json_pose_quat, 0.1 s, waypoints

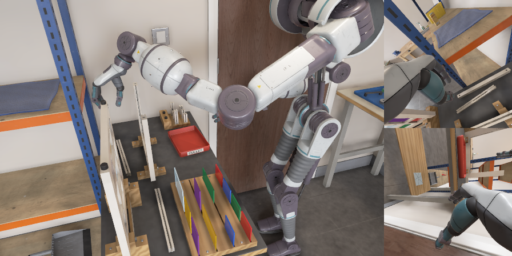R 299 -269 -20, 37 -63 -69, 86 52 -1, 119, tips 21 -14 152, 30 130 154, 6 130 154. L 847 67 277, -1 0 -100, -99 -13 1, 29, tips 21 -34 154, 30 -83 155, 6 -82 155. Base. Camera 643 1110 774, -9 -85 -53, -99 13 -4
{"right": {"position": [0.299, -0.269, -0.020], "rotation": [0.342, 0.449, 0.801, -0.201], "gripper": 0.119, "thumb": [0.021, -0.014, 0.152], "index": [0.030, 0.130, 0.154], "middle": [0.006, 0.130, 0.154]}, "left": {"position": [0.847, 0.067, 0.277], "rotation": [0.003, 0.753, -0.658, -0.006], "gripper": 0.029, "thumb": [0.021, -0.034, 0.154], "index": [0.030, -0.083, 0.155], "middle": [0.006, -0.082, 0.155]}, "base": [0.000, 0.000, 0.000]}

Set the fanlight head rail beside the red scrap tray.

{"right": {"position": [0.299, -0.268, -0.020], "rotation": [0.342, 0.448, 0.801, -0.203], "middle": [0.006, 0.130, 0.155]}, "left": {"position": [0.863, 0.045, 0.225], "rotation": [-0.003, 0.740, -0.672, -0.001], "gripper": 0.028, "thumb": [0.021, -0.033, 0.154]}, "base": [-0.001, 0.000, 0.000]}
